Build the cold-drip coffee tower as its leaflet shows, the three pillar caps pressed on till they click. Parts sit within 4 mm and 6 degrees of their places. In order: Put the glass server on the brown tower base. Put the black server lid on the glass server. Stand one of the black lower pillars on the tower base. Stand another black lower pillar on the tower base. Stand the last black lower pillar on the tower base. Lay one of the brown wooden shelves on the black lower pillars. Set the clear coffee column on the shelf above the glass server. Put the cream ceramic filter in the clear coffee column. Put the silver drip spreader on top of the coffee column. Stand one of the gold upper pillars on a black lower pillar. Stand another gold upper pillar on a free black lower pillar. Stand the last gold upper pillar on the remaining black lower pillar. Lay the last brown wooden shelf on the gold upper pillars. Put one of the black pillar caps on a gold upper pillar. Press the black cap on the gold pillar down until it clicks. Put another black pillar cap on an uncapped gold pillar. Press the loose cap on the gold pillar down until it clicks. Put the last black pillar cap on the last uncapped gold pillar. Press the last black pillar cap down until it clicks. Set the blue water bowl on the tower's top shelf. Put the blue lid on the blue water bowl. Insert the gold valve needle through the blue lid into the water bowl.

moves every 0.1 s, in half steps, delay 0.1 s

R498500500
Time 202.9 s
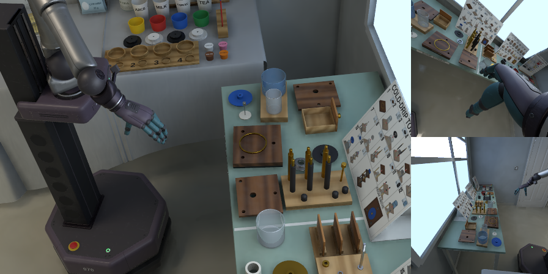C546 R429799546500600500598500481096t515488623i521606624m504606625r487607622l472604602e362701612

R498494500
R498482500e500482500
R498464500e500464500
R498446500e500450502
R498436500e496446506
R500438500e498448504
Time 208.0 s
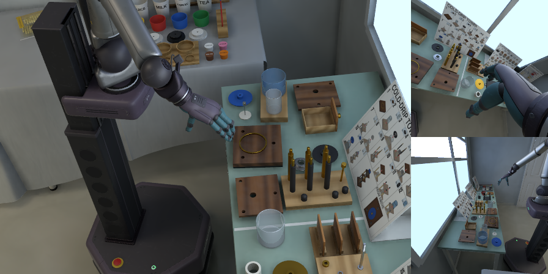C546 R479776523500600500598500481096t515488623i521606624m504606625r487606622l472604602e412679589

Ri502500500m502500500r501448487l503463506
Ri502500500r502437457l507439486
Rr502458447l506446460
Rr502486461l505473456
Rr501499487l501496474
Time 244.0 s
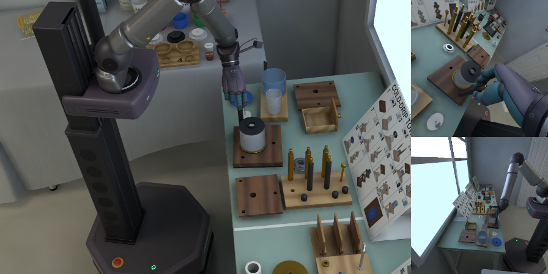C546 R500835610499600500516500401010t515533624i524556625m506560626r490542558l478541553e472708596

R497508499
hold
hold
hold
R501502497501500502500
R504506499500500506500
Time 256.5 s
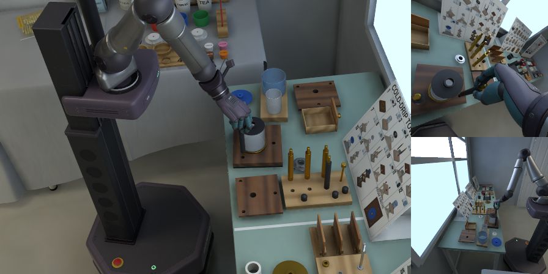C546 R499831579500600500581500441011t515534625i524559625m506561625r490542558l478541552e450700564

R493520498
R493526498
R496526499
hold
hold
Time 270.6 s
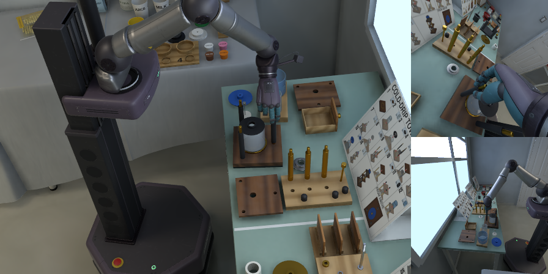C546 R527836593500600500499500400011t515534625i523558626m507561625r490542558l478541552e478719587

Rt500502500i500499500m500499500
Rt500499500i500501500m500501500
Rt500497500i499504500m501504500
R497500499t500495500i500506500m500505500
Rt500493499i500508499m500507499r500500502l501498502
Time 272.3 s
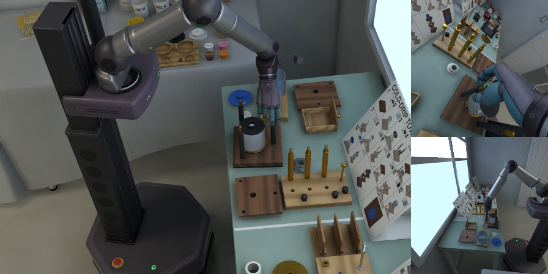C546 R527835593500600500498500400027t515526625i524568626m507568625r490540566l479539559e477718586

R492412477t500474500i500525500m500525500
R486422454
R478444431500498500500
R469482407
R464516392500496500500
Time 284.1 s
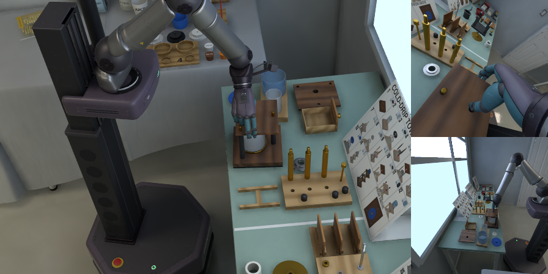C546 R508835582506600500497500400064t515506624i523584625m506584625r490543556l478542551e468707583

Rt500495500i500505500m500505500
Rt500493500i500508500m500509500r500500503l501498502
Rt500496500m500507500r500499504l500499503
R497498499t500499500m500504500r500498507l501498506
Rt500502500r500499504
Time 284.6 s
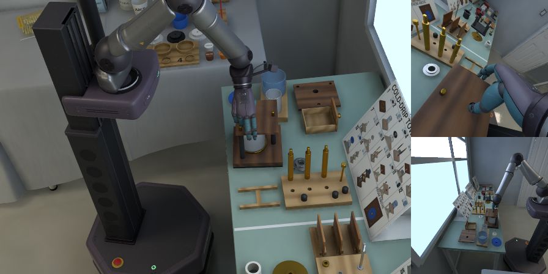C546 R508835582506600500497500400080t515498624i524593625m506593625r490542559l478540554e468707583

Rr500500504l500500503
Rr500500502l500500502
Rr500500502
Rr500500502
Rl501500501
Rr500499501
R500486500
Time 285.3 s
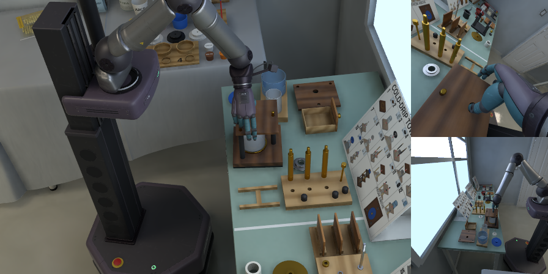C546 R508835582506600500497500400079t515500624i524593625m506593625r490541566l479539559e468707583

R502466506500498500500
R508450523500496500500t501504501i500499500m500499500
R517446549501492502500t501509501i500496500m500496500r500500499l500500499
R532452578501486502500t500504500i500499500m500499500r501500500l500499500
R542460602499482503500t500507500i500496500m500496500r500500499l500500499
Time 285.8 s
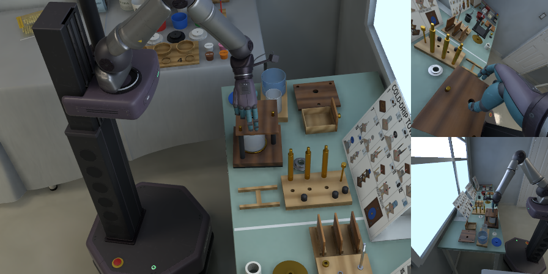C546 R511826589505600500501500400070t515506625i524591625m506591625r490540565l479539559e465703585

R548468617499480503500t500498500i500499500m500499500r500500501l500500501
R550472622499480504500t500497500
R550480624499478504500
R550492624501478504500
R546514617501478502500
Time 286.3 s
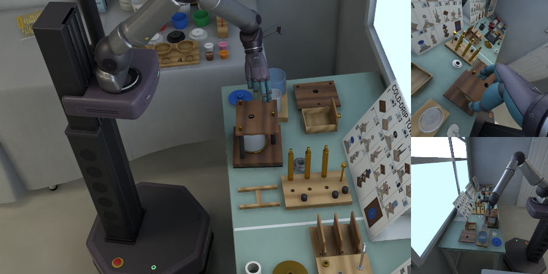C546 R521821612502600500515500401071t515504625i524590625m506590625r490540566l478539560e469706594

R541540604501478502500
R532566584499478503500
R525584565499482503500
R518586545500486500500
R509574526
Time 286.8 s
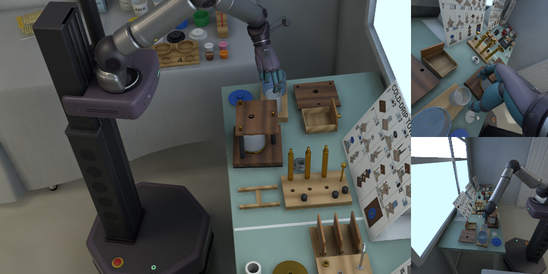C546 R530835633499600500531500405071t515504625i524590625m506590625r490540566l478539560e481722607

R504550511502494499500
R499526504
hold
hold
hold
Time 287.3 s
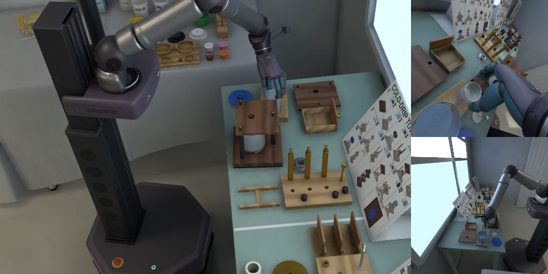C546 R531841635500600500533500406071t515504625i524590625m506590625r490540566l478539560e483727609

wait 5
R497514499
R496530499
R496544499
R498544501
R497538499
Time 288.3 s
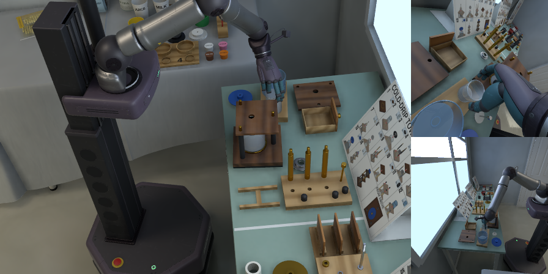C546 R530848635499600500533500406071t515504625i524590625m506590625r490540566l478539560e485731611

R497530499
R497518499
R497508499
hold
Rt500504500i500495500m500495500
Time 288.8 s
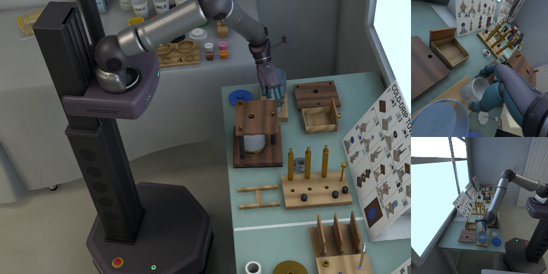C546 R530852635500600500533500406071t515504625i524590625m506590625r490540566l478539560e486734611

hold
Rt500504500i500495500m500495500
Rt500504500i500495500m500495500
Rt500504500i500495500m500495500
Ri500495500m500495500
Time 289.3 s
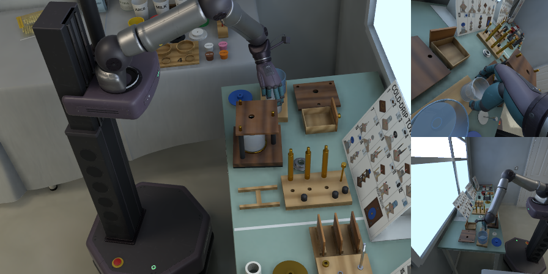C546 R530852635500600500533500406057t515510625i523582625m506582625r490540566l478539560e486734611

Rt500504500i500495500m500495500
Rt500504500i501500500m500499500
Rt500506500i500498500m500498500r500500499l501500499
Rt501512499i499495500m500495499r500500497l501500497
Rt501517498i499491499m500492498
Rm500492498r500500497l501500497
Rt501518498i499490499m500490498r500500497l501500497
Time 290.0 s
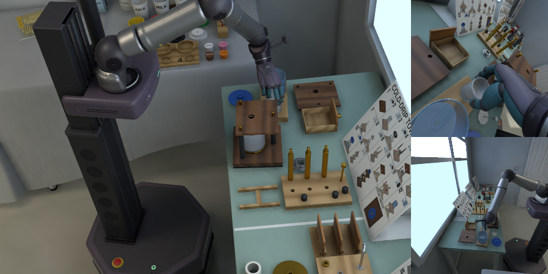C546 R530852635500600500533500406052t515513625i524579625m506579625r490540563l479539557e486734612

hold
Rt501518497r500500497l500500498
Rr500500497l500500498
hold
R497490499r500501498l500501498
R497476499
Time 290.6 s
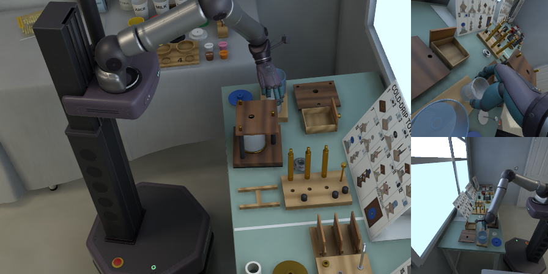C546 R530852635500600500533500406051t515512624i524578626m506579625r490540559l479539553e486734611

R499462498
R499452498r499501499l500501499
R494440496
R486428490
R470414481r500501499l500501499
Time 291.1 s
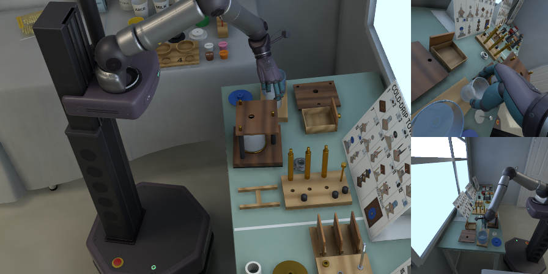C546 R530845635500600500533500406051t515513624i524578626m506579625r490541557l478541551e484729610

R453402468
R439394460
R434392451
R432394446
R435398436
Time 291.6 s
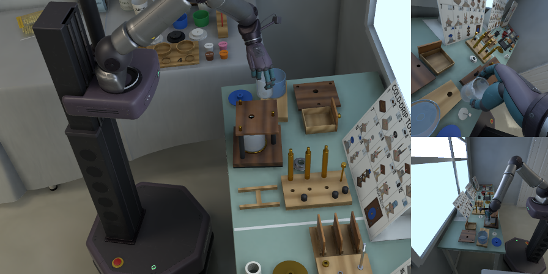C546 R520822627500600501533500406051t515513624i524578626m506579625r490542556l478542551e470706600

R440408421
R451426405
R468450391
R483472385
R493492396
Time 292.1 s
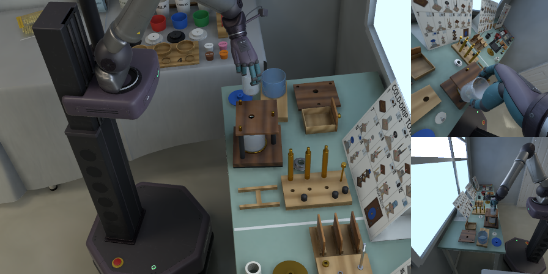C546 R509806609500600501533501406051t515513624i524578626m506579625r490542556l478542551e451692589

R496506417
R496516442
R498524465
R498524482
hold
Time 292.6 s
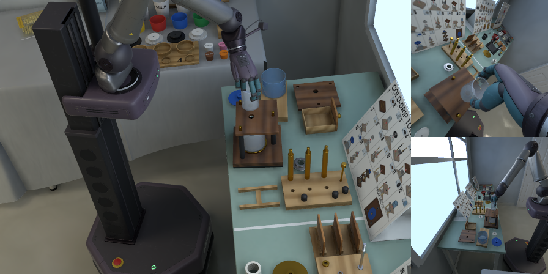C546 R509809594499600501533501406051t515513624i524578626m506579625r490542556l478542551e449691585

hold
hold
hold
R497498499
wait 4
R497508499
R499518498
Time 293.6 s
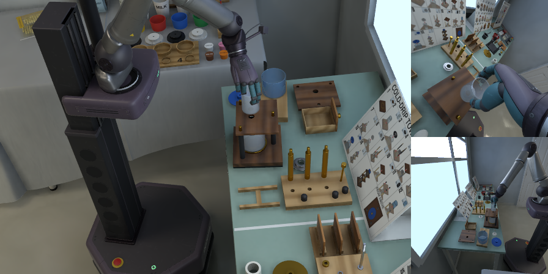C546 R509810594500600500533500406051t515513624i524578626m506579625r490542556l478542551e450692585

R500526500
R500524500
R497516499
hold
hold
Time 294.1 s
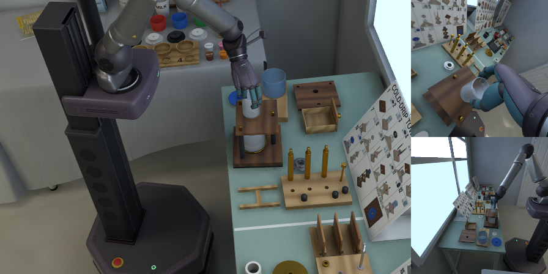C546 R509815594499600500533500406051t515513624i524578626m506579625r490542556l478542551e454694585

hold
R497506499501500497500
R495514498
R495518498503500497500
R495516498t501514499i499493499m500493499r500501500
Rt500505500i500498500m500498500
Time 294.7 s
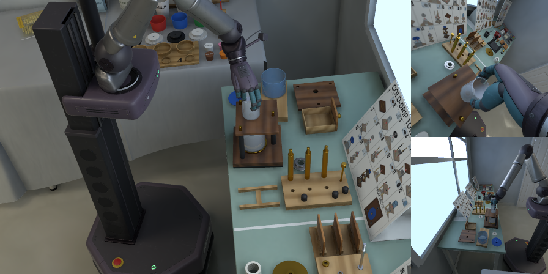C546 R509817594501600501533501406051t515513624i524578626m506579625r490542556l478542551e455695585

Rt500499500i500501500m500501500r500499500
Rt500497500i500503500m500503500r500499500
Rt500496500i500505500m500505500
Rt500491500i500512500m500510500r500500503l500498504
Rt500493500i500509500m500508500r500499504l500499503
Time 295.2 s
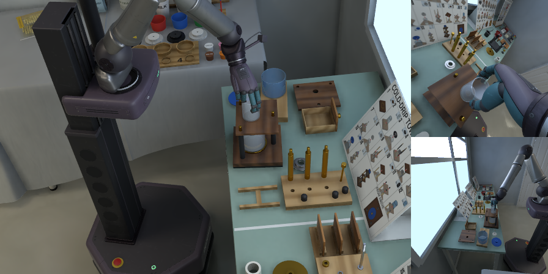C546 R509818594501600502533501406060t515508624i524583626m506583625r490542556l478542551e455696585

Rt500496500r500499508l501498506
Rt500500499l501499503
Rt500501500l500500502
Ri500499500r500500502l500500502
hold
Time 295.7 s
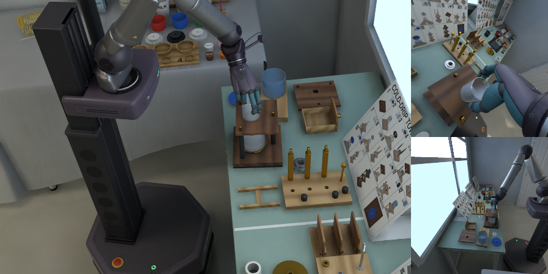C546 R509818594501600502533501406072t515504624i524590626m507590625r490540565l478540557e455696585

Rr500500501
Rl500500502
hold
R497488499
R497466499
R496440508499500498500t500511500i500490500m500488500
R493420524497498499500
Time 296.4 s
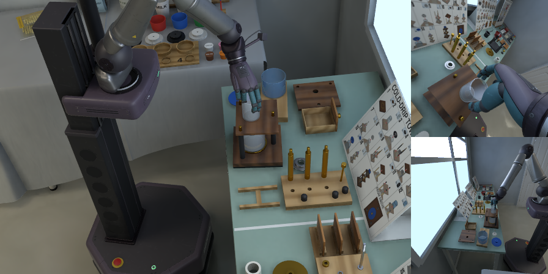C546 R509814594501600502533501406067t515506625i524587626m507588626r490540566l478540560e452693585

R491412546496494499500t500511500i500490500m500488500
R489416572496490499500t500510500i500489500m500488500
R486436588495486498500t500510500i500488500m500488500
R486464592493484498500t500510500i500494500m500494500
R485502588493484498500t500501500i500497500
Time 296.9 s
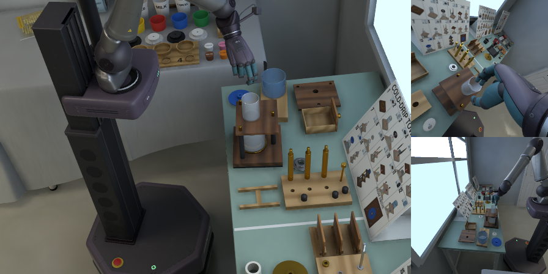C546 R507798608503600498540497408031t515523625i524570626m507568626r490540566l478540560e443687591

R486542581492482496500t500504499i500495499m500496499
R486578573492482496500t500503500i500496500m500498500
R487602564492482496500t500506499i500497499m500497499
R488614557492484496500t500502500m500501500
R490618550494484496500
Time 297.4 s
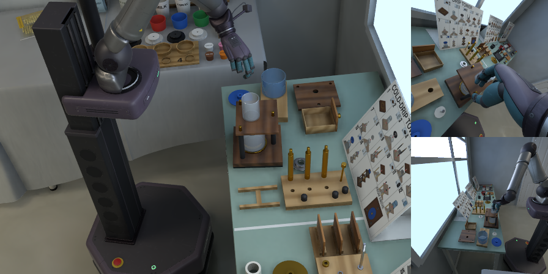C546 R505814624505600492551491415023t515528624i524566625m507566625r490540566l478540560e460697600

R490620548494484496500i500501500
R487620547495484498500
R488616545495486498500
R491608539495488498500
R492592531497490497500
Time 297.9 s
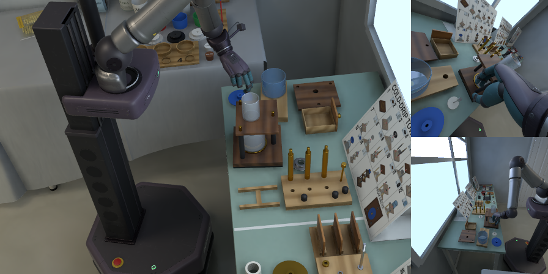C546 R503837633508599489559486421024t515527624i524566625m507567625r490540566l478540560e475713612

R494572519
R496548508499496498500
hold
R497508499
hold
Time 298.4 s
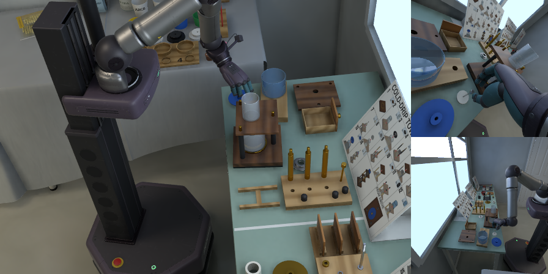C546 R503850637510599488562484423024t515527624i524566625m507567625r490540566l478540560e481726621

R497500499
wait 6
R499512498
R499526498
R499534498
R497532499
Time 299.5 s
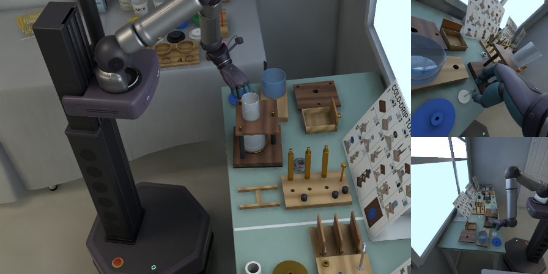C546 R503853637509599488562484423024t515527624i524566625m507567625r490540566l478540560e482728621

R497520499
hold
hold
Rt500504500i500497500m500495500
hold
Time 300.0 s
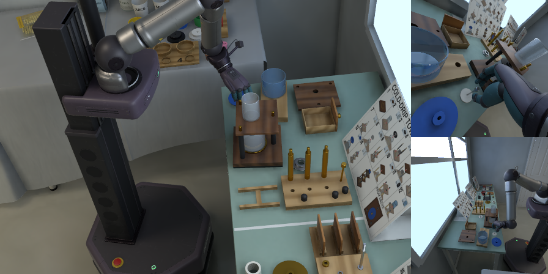C546 R503856637510599488562484423023t515528624i524566625m507566625r490540566l478540560e483732623

Rt500504500i500497500m500495500
Rt500504500i500497500m500495500
Rt500504500i500497500m500495500
Rt500504500i500497500m500495500
Rt500504500i500497500m500495500
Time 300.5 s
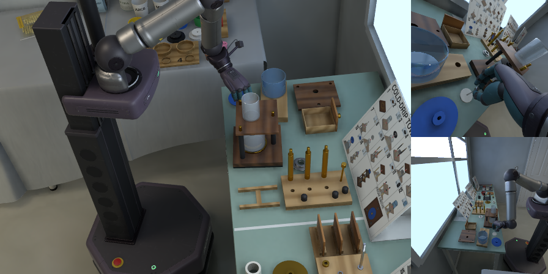C546 R503856637510599488562484423011t515534624i524561625m507558625r490540566l478540560e483732623

Rt500504500i500497500m500495500
Rt499499500i500496501m500500499
Ri500496500
Ri500495500
Ri500494500
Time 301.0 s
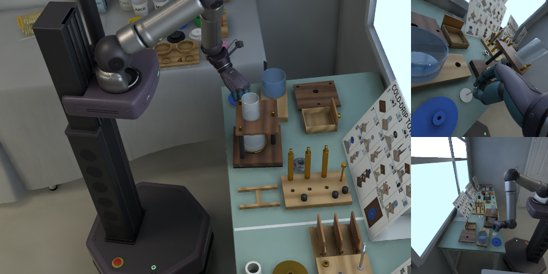C546 R503856637510599488562484423008t515534625i524556625m507557625r490540566l478540560e483732623

hold
Rt501505499i499499499m500499500
Rt501507498r500500497l501500498
hold
Ri499497499m499497499r500500497l501500497
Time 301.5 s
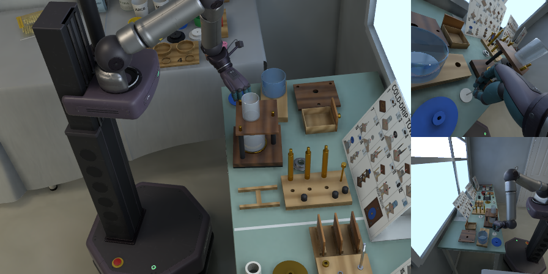C546 R503856637510599488562484423006t515536624i524555626m507557625r490540564l479540559e483732623

Rt500505499r500500497
Ri499495498l500500498
Rm500497499r500501497l500500498
Rt501506499i500497499l500501498
R497490499
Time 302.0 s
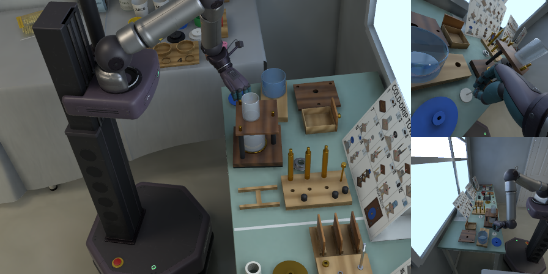C546 R503856637510599488562484423004t515536624i524554625m506556625r490541560l479540555e483732623

R497476499
R498452494500502500500
R500430489500504500500
R502410480500510500500
R504394469500516500500
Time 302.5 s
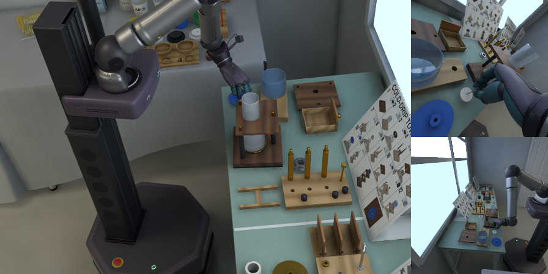C546 R503846635509599488561484422004t515536625i524554625m506556625r490541559l479541554e480723619

R504384458500520500500
R505380454500524500500t500506498m500496498r499501499l500500499
R504380452500524500500t500507498i499497499
R505378454500524500500r500501498l500501498
R505378454500524500500t500508497i499496498m500495498r500501498
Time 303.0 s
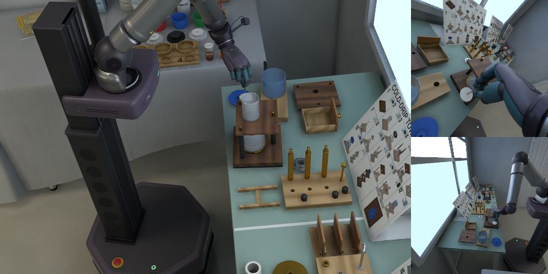C546 R505821626507599486547485413004t515536625i524554625m506556625r490542558l478541553e467703607

R504378452500524500500t500507498i499497499m500496498
R505382447500524500500t500508498i499497499l500500499
R508388440500526500500r500500499
R510404426498526501500t500507498
R512428407498526501500t500505498i499498499l501500500
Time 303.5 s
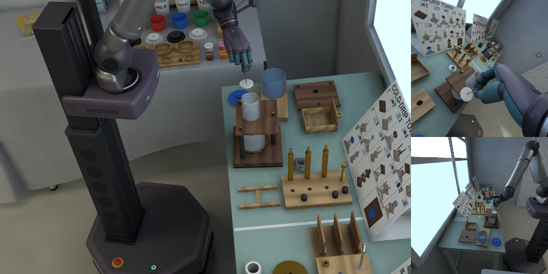C546 R506796614505599485530485406004t515536625i524554625m506556625r490543556l478541551e450690598

R513452398498524501500r500500501l501500501
R511474400500520500500
R508492421500514500500r500500502
R504512446500510500500
R502518470
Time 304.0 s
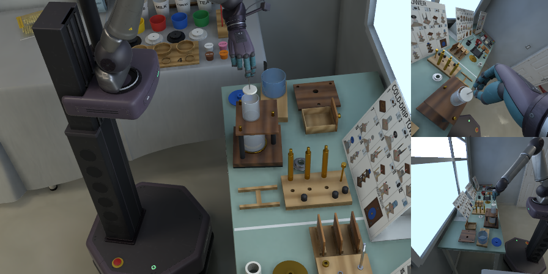C546 R509791596502599485517485403004t515536624i523554625m506556625r490542558l479541552e444687593

hold
hold
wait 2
R497500499
hold
hold
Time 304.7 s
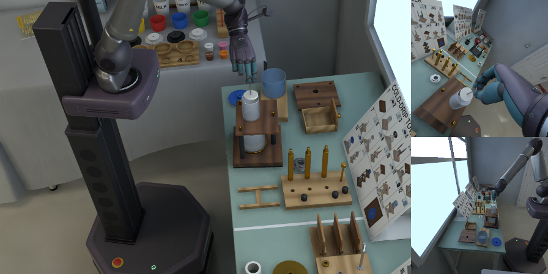C546 R509793595502599485516484403004t515536624i523554625m506556625r490542558l479541552e446688592

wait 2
R496510499
R492520503
R494528502t499506499l500499501
R496532501
R497542499
